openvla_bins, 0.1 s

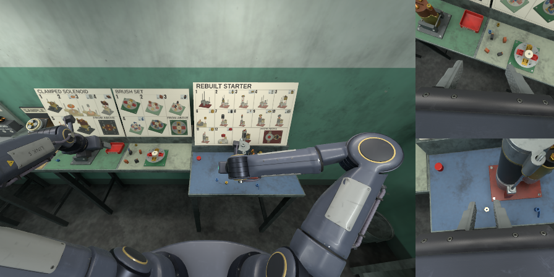R 100 135 702, 0 20 98, 100 1 -1, 30. L -471 42 650, -14 18 97, 97 -18 18, 76. Base. Head 0 45. Camera 750, 0 -71 -71

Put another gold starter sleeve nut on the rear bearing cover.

128 141 139 127 132 132 69 128 128 128 128 128 128 176 128 128 128 128 128
